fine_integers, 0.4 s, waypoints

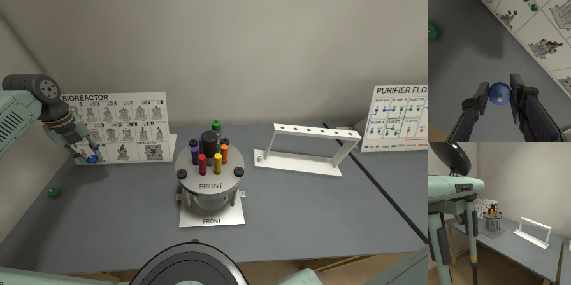R 718 244 932, 1 1 -100, 45 -89 0, 30. Base. Head -21 45. Camera 232 -29 1352, 67 -25 -70, -35 -94 0
71789,24430,93189,-30526,-7264,-220,2964,0,0,0,-3612,7777

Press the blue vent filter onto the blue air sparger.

66427,12172,100896,-29921,-9646,-70,0,-9,-5,0,-3598,7777
